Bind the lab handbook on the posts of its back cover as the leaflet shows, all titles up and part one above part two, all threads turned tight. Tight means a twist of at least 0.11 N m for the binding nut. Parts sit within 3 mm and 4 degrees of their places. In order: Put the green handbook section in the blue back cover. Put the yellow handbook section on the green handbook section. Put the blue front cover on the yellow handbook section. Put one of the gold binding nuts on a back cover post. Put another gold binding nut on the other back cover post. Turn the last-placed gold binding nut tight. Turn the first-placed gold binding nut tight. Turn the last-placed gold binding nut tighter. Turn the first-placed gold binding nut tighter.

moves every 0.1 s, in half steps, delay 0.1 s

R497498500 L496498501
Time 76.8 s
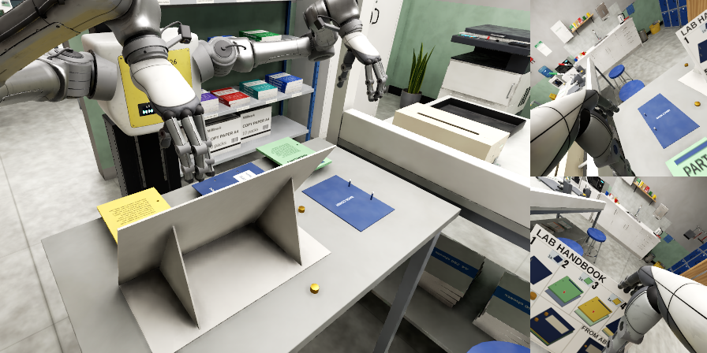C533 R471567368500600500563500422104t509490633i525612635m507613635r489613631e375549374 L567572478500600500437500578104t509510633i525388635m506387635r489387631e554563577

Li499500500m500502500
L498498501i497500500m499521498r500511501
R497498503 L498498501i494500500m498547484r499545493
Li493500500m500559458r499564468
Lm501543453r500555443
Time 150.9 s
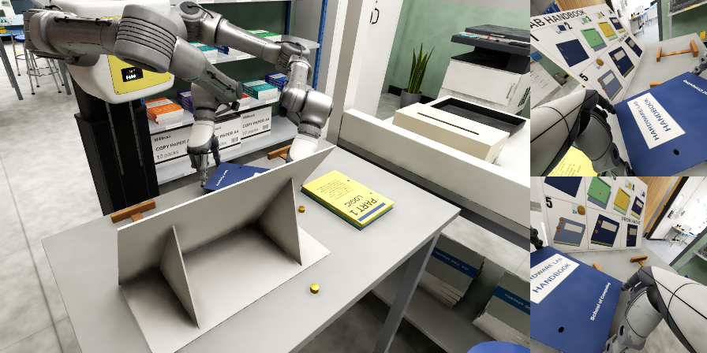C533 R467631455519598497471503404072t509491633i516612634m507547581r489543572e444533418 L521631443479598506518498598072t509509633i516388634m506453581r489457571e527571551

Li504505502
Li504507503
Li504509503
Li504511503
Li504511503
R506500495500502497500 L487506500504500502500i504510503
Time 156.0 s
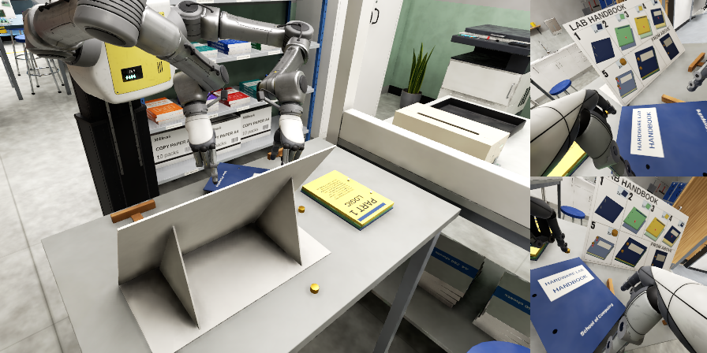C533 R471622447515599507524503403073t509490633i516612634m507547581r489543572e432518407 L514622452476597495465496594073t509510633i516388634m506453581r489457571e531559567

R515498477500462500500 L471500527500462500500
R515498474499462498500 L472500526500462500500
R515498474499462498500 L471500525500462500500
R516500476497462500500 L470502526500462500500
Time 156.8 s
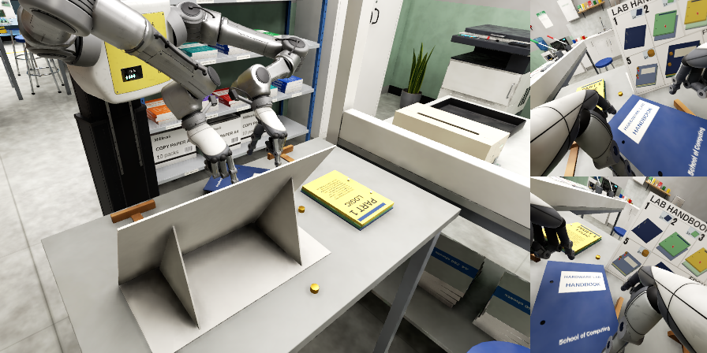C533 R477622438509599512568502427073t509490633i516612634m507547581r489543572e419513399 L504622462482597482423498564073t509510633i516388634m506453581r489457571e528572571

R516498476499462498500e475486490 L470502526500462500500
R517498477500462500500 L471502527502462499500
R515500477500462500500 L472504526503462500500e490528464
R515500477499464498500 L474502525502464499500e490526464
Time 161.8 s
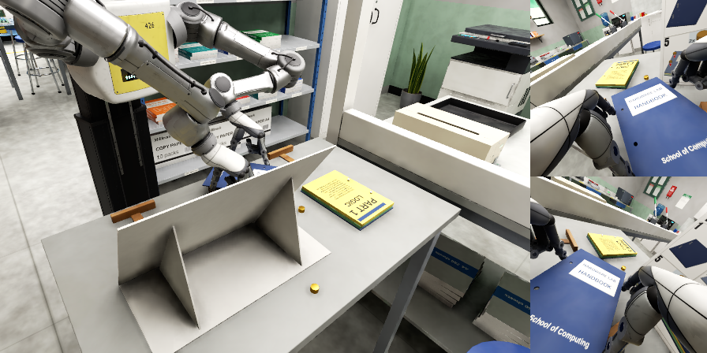C533 R486627431503599513597500475074t509489633i515612634m507547581r489543572e414511396 L493627470495597475401499515074t509511633i515389634m506453581r489457571e525580555

R501480510i503501500e510480515 Li504498500
Rt500502501i504501500e510490512 L498490494
Ri504500501 Li504499500e501494492
R498498510i504498501 Lt500498500
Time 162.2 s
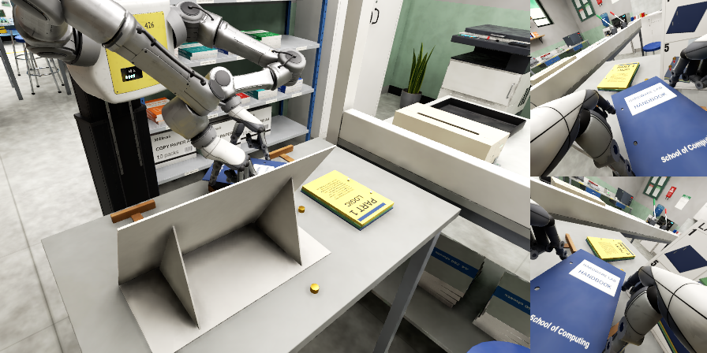C533 R486624431503599513597500475074t509489633i515612634m507547581r489543572e414508398 L493624470495597475401499514074t509510633i515387634m506453581r489457571e525579555

Ri504496501 Li504500500
Ri504496501 L496498495
Rt500502501i504496502 Li504498500
Ri504495502 Li505497500
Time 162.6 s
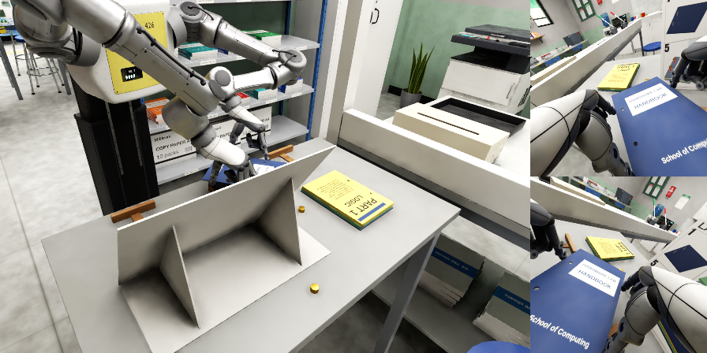C533 R486624431503599513597500475074t509489633i516610634m507547581r489543572e414508398 L494624470495597475401499514074t509511632i516389635m506453581r489457571e525578555

Ri504494502
Rt500503501i504493502 Lt500497501
R503500516501502502500 L502498499t500496501
R508500525501504502500i505493502 L512498505500502500500
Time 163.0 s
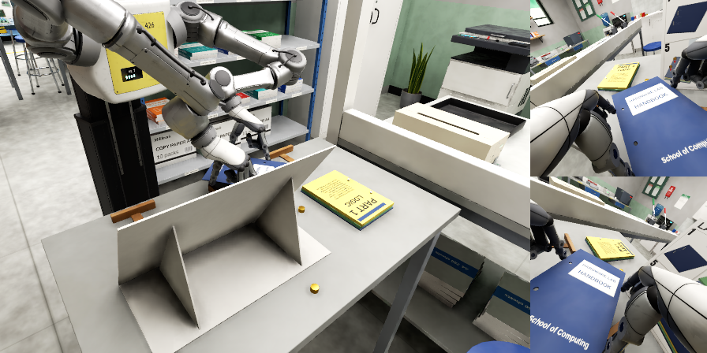C533 R486624431504599513597500475073t509489633i516609635m507547581r489543572e414508398 L494624470495597475401499514074t509511632i517387634m506453581r489457571e525578555

R517502535501508502500t501504501i505492502 L526500515498506501500t501495501
R525502545501510502500 L536500524497510500500
R533502554501512502500t501505501i505492502 L547500531497512500500e512470576
R539502558502514499500i505491502 L557500536497514500500e510462586
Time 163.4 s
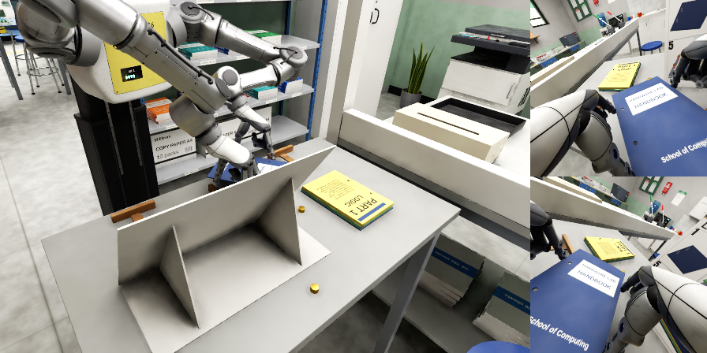C533 R490625435503599513595501470072t509489633i516608635m507547581r489543572e419509400 L498625473494597476402498519073t509509633i517387634m506453581r489457571e527576563

R545502559502516499500i505490503 L565500534497516500500i503500501e506460590
R548502556502516499500 L571500531497516500500e500460587
R554500548500516500500i504491502 L573498521497516500500i503501501
R557500539503516500500i504492502 L574498510497516500500
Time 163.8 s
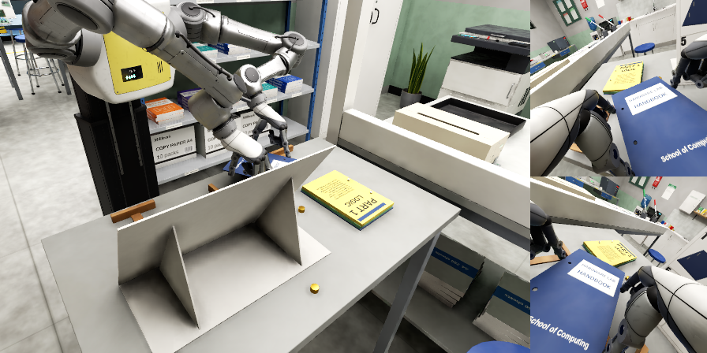C533 R500626445505599512591501458070t509490633i517605636m507547581r489543572e431514409 L514626482490597477405498531073t509509633i516387634m506453581r489457571e528566586

R559498523503516500500t501505501 L576498496497516500500
R557498509502518499500 L575496480497518500500i504501501
R556498494502518499500 L571496466497516500500e505480490
R552498484502516499500t501504501 L567494456497516500500e508484475
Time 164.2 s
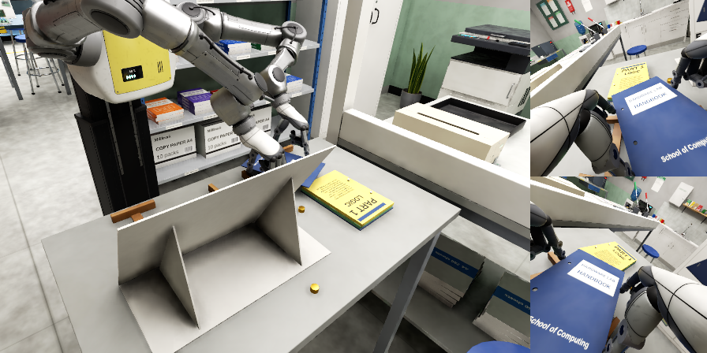C533 R512626447506599511585501447069t509490633i517605636m507547581r489543572e438517415 L530627482487597478410497543073t509509633i516387634m506453581r489457571e527560591

R550498478502516499500i503494502 L562494450499516498500e510488462
R548498473502516499500i503494501 L558494442497516497500e511492454
R545498470502516499500i503494501 L556496439496516498500
R542494466500516497500i503496501 L553494436497516500500
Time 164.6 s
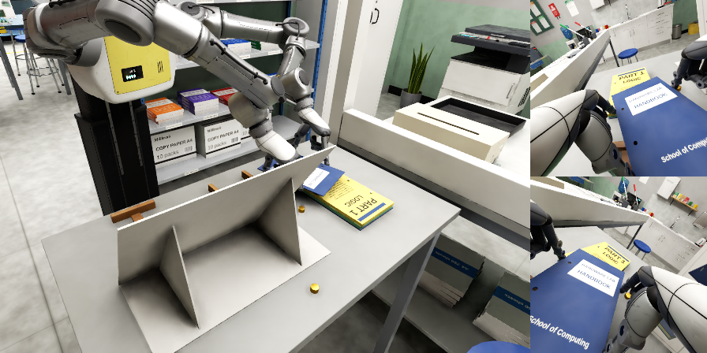C533 R522626440507599511578502437069t509490633i517603637m507547581r489543572e441521417 L544627473485597480415497553073t509509633i516388634m506453581r489457571e529557583

R540496466500516497500i503501500 L549494434497516500500
R540496463502516499500i504504499 L548494433497518497500
R540496463502516499500i504505499 L545496433497516497500
R540496463500516497500i503506499 L544496431497516500500
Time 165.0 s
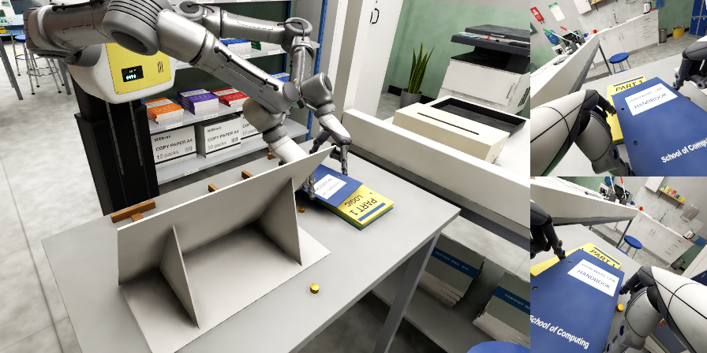C533 R529626432508599510571501429068t509491633i517602637m507547581r489543572e442524417 L555627463482597482421497562073t509509633i516388634m506453581r489457571e531556575

R535496467500514497500i503508498 L539494435497516500500i504501501e501490418
R531496471500514497500i503508498 L531494444497514497500e499492425
R526496478502512499500i503507498 L521494453497510497500e496498437
R520496486502508499500i503507498 L513496463499508498500t500498500e494500447
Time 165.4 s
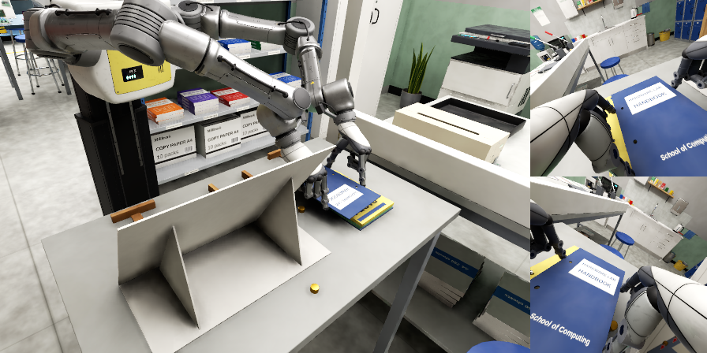C533 R536626424509599509563501422068t509493633i517608636m507547581r489543572e444529418 L565627451480597483428497570072t509508633i516386634m506453581r489457571e531553561

R513494494500506497500t500501500i502507498 L504494473i504504502
hold
Ri502506498 L489498491i504505502
R502494506i502505498 Li504505502
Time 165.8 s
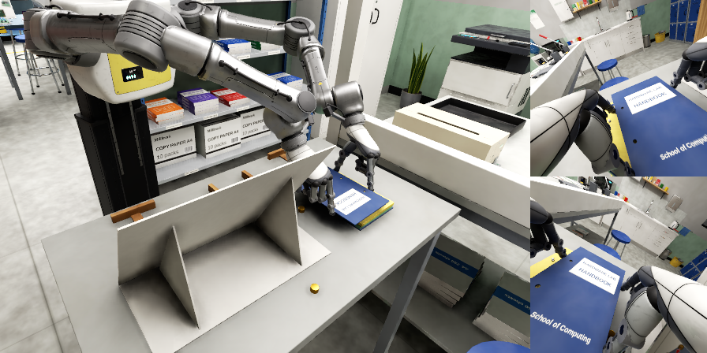C533 R538627421509599509560501420069t509494633i517612634m507547581r489543572e445531419 L569626447480597484431498572071t509507633i516386634m506453581r489457571e530552555

Li504505502
hold
Ri502506498
L488496495498502501500
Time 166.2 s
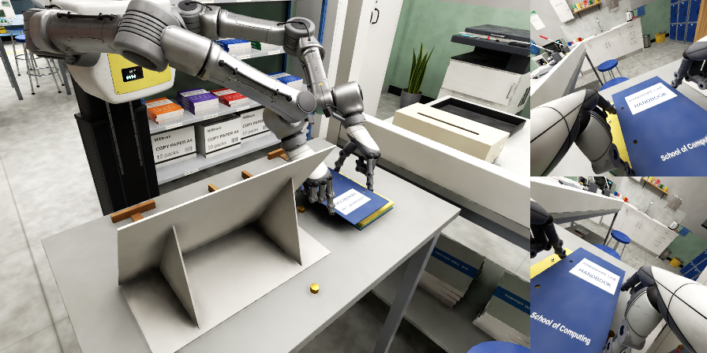C533 R538626421510599508560501420069t509493633i517611635m507547581r489543572e445531419 L569626447481597484431498572071t509507633i517388634m506453581r489457571e530553555

hold
Ri502506498
hold
L486498493
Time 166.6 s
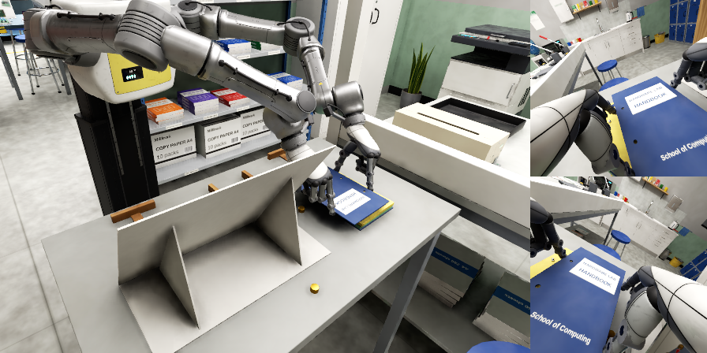C533 R538626421510599508560501420071t509493633i517613634m507547581r489543572e445531419 L569626447480597484431498572071t509507633i517388634m506453581r489457571e530553555

Ri501504498 Li503503501
hold
Ri501503499
hold
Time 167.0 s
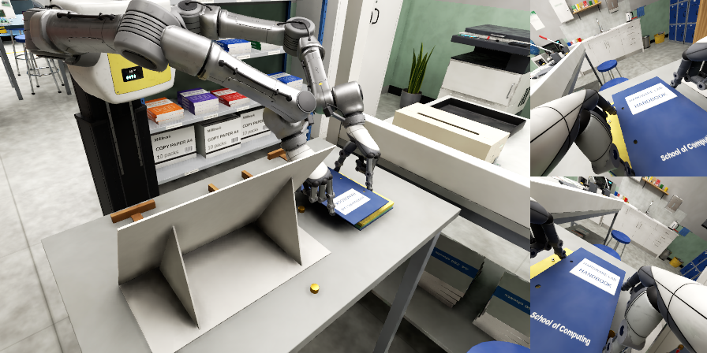C533 R538626421510599508560501420071t509493633i516612634m507547581r489543572e445531419 L569626447480597484431498573070t509507633i517390635m506453581r489457571e530553555

hold
Ri502503499 Li503500500
Ri503503499
Li502499500
Ri503503499
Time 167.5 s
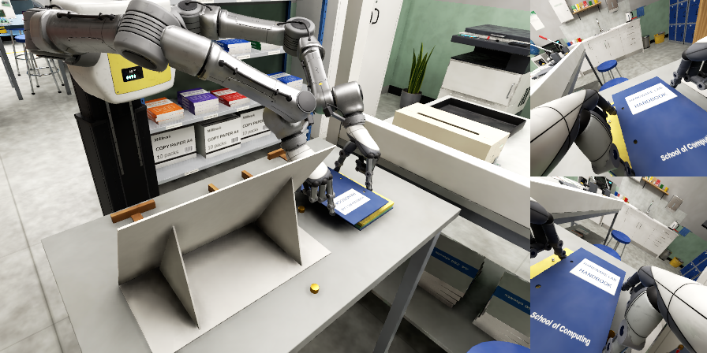C533 R538626421510599509560501420071t509493633i516613634m507547581r489543572e445531419 L569626447480597484431498573069t509507633i517390635m506453581r489457571e530553555

Li502498500
Li503499500
Lt500498501
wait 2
Lt500499500
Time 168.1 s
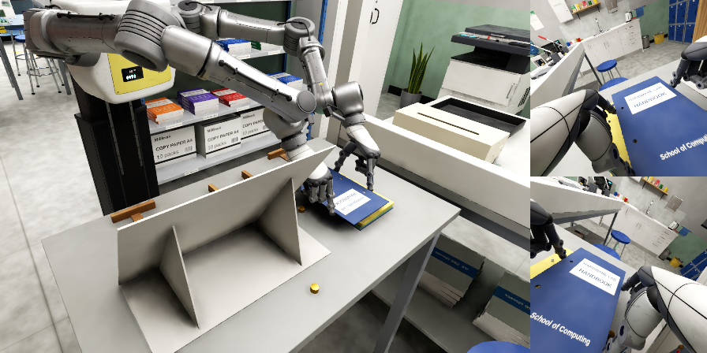C533 R539626421510599508560501420071t509493633i516612634m507547581r489543572e445531419 L569626447480597484431498573071t509507633i516387634m506453581r489457571e530553555

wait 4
Ri503504499
hold
hold
hold
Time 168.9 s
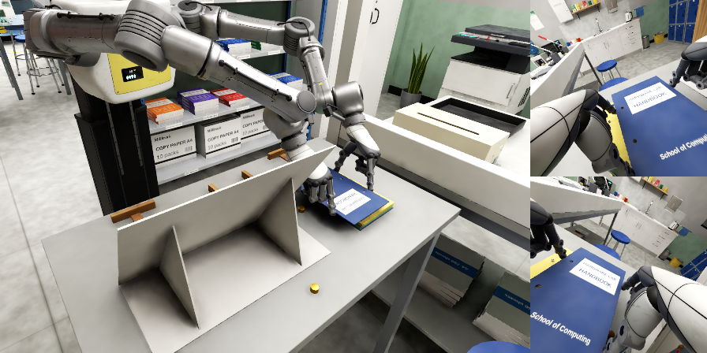C533 R538626421510599508560501420071t509493633i517614634m507547581r489543572e445531419 L569626447480597484431498573071t509507633i516387634m506453581r489457571e530552555

Ri503501500 Li503502501
hold
Ri503500500
hold
hold
hold
Ri502500500
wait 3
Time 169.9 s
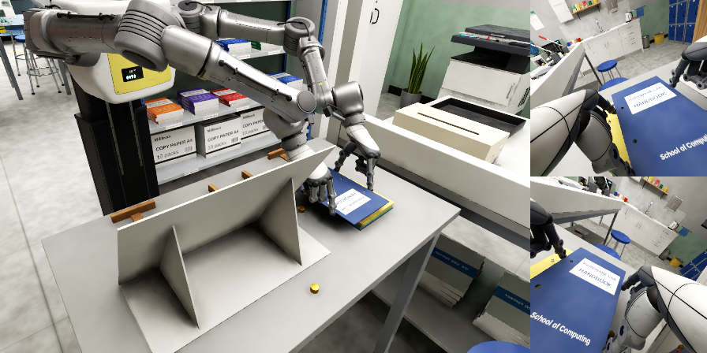C533 R539626421510599508560501420070t509493633i516611634m507547581r489543572e445531419 L569626447480597484431498573071t509507633i516388634m506453581r489457571e530553555

hold
Li503502501
Ri502500500
Ri502498501
Ri502497501
Ri502495502
Ri502494502
Ri502493502
Ri503493502
Ri503493502
Ri503493502
Ri503492502 Li503500500
hold
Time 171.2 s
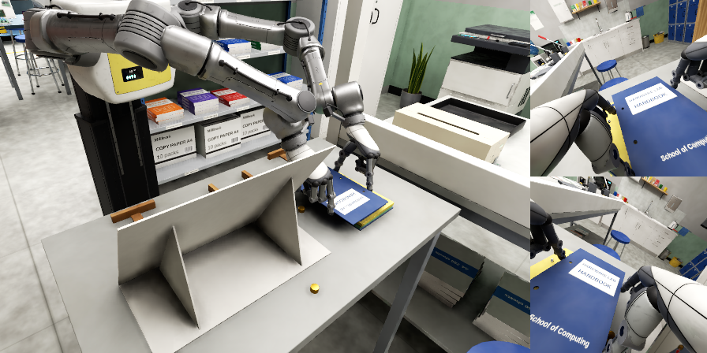C533 R539626421510599508560501420070t509491632i516607635m507547581r489543572e445531419 L569626447480597484431498573071t509508633i516389635m506453581r489457571e530552555

Ri503492502
Ri503492502
hold
Li503499500
R502496509 L490496495
R510496515i504493502 L497498500
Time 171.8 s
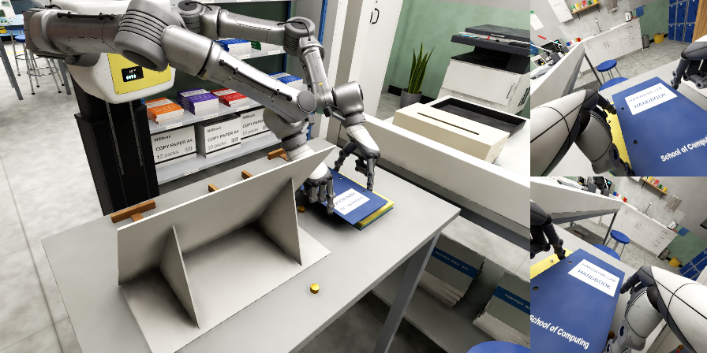C533 R539626421510599508559501420069t509491632i516604636m507547581r489543572e445531419 L569626447480597484431498573071t509508633i516389634m506453581r489457571e530552555

R518496524 L505498509
R526496533 L514498517
R531498539i503494501 L518498521
R530500538i503495501 L518500521i503501500
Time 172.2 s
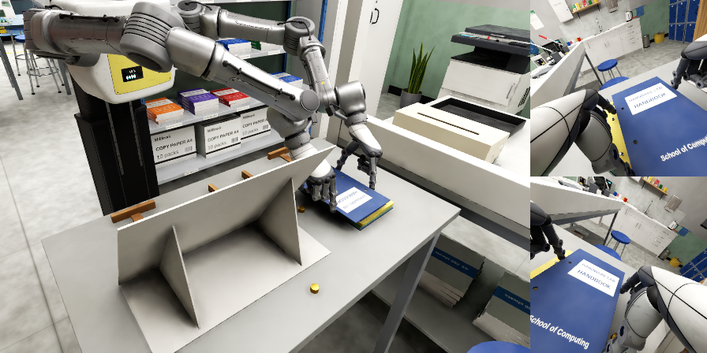C533 R541626423510599508559501419069t509491632i517604636m507547581r489543572e447533421 L571627450480597484431498573071t509508633i516388634m506453581r489457571e531552556

R526504533 L514504517i503502501
R518508524502500499500 L506510508i503503501
R509512516 L497512500i503504502
R503508510 L490508495i503505502
